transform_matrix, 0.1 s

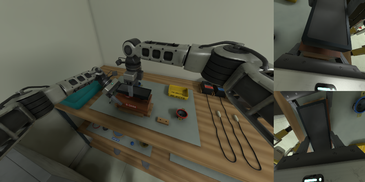R 502 20 986, 0 0 -100, 94 -34 0, 67. L 525 82 904, -26 -72 -64, -94 34 0, 90. Base. Head 0 40. Camera 125 1 1295, 77 1 -64, 1 -100 0
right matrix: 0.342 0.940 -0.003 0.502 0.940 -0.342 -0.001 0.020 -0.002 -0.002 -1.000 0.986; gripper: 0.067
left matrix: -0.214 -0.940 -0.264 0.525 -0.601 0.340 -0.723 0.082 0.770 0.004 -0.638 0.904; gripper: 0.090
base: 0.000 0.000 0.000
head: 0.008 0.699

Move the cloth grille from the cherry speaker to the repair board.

right matrix: 0.341 0.940 -0.005 0.502 0.940 -0.342 -0.001 0.020 -0.003 -0.005 -1.000 0.989; gripper: 0.057
left matrix: -0.214 -0.941 -0.264 0.526 -0.601 0.339 -0.724 0.082 0.770 0.004 -0.638 0.904; gripper: 0.080
